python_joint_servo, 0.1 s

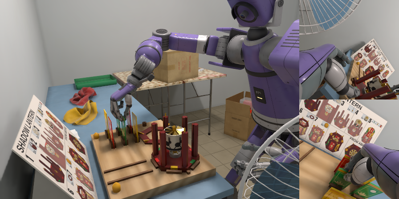R joints 131 44 -115 103 -123 52 -100, 599 -143 145, 6 10 -99, 100 -3 6, 0, tips 15 39 124, 24 52 125, 6 53 125, -10 41 62. L joints -21 13 26 134 100 -28 18, 340 229 113, 57 -82 -7, -81 -57 11, 70, tips 15 -4 124, 21 -89 126, 4 -89 125, -12 -90 122. Torso joints 423. Base. Camera 777 644 486, -33 -89 -32, -93 37 -5
right.servo_j([2.283, 0.760, -2.010, 1.803, -2.150, 0.910, -1.752])
right.gripper.move(0.000)
right.move_thumb(0.015, 0.039, 0.124)
right.move_index(0.024, 0.052, 0.125)
right.move_middle(0.006, 0.053, 0.125)
right.move_ring(-0.010, 0.041, 0.062)
left.servo_j([-0.374, 0.225, 0.447, 2.343, 1.742, -0.488, 0.320])
left.gripper.move(0.070)
left.move_thumb(0.015, -0.004, 0.124)
left.move_index(0.021, -0.089, 0.126)
left.move_middle(0.004, -0.089, 0.125)
left.move_ring(-0.012, -0.090, 0.122)
torso.move(0.423)
base.move(0.000, 0.000, 0.000)

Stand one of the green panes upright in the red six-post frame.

right.servo_j([2.314, 0.766, -1.997, 1.809, -2.107, 0.930, -1.781])
right.move_thumb(0.017, 0.054, 0.119)
right.move_index(0.022, 0.043, 0.121)
right.move_middle(0.006, 0.045, 0.121)
right.move_ring(-0.010, 0.041, 0.059)
left.servo_j([-0.375, 0.225, 0.447, 2.343, 1.743, -0.488, 0.319])
left.move_thumb(0.015, -0.005, 0.124)
